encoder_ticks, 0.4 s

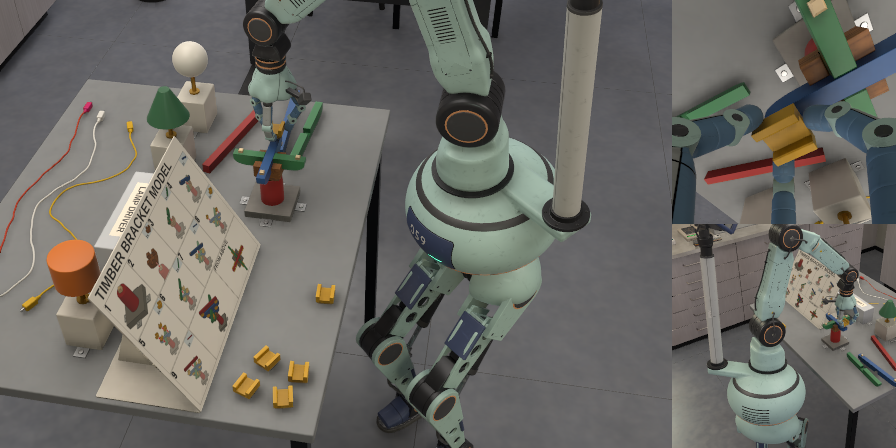R joints 50 7 122 8 45 -38, 231 -290 160, -1 -1 -100, 95 -30 -1, 36, tips 0 -26 146, 22 12 145, -23 13 146. Torso joints 249. Base. Camera 955 967 1225, -42 -60 -68, -82 58 -1
2616,2125,3439,2141,2563,1615,36,0,-26,146,22,12,145,-23,13,146,249,0,0,2048

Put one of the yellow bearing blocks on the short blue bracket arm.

2616,2129,3444,2143,2554,1613,21,0,-21,144,21,11,145,-19,8,144,249,0,0,2048
